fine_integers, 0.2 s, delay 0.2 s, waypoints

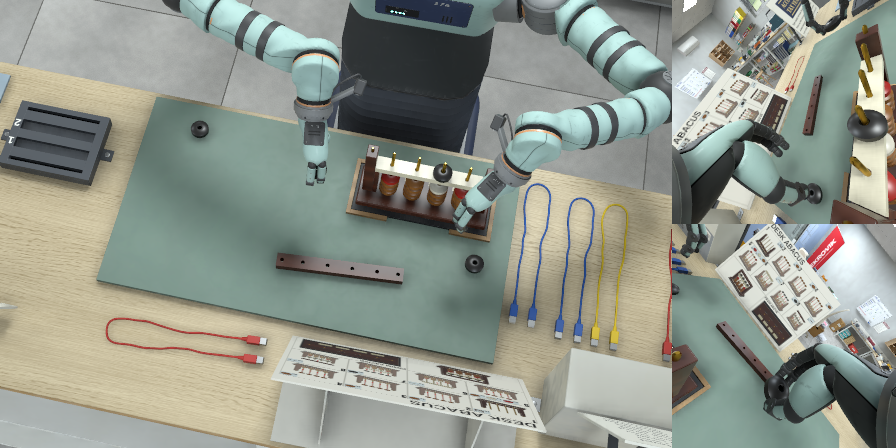R 550 -131 1029, 0 0 -100, 99 12 0, 26, tips 12 19 104, 18 58 105, 3 58 105. L 571 151 1009, -1 0 -100, -80 60 0, 49, tips 12 -9 104, 18 -70 106, 3 -70 105. Base. Camera 1327 0 2583, -40 -5 -92, -18 98 3
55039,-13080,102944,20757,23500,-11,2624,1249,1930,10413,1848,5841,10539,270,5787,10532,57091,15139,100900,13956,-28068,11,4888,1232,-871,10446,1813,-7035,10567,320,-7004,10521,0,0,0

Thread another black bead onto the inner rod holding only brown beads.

53529,-7727,105113,20667,23704,28,1221,1370,3505,9993,1699,4729,10269,333,5317,10358,57990,16166,97013,11723,-29120,-21,4918,1235,-771,10446,1811,-7054,10568,322,-7016,10521,14,19,-6
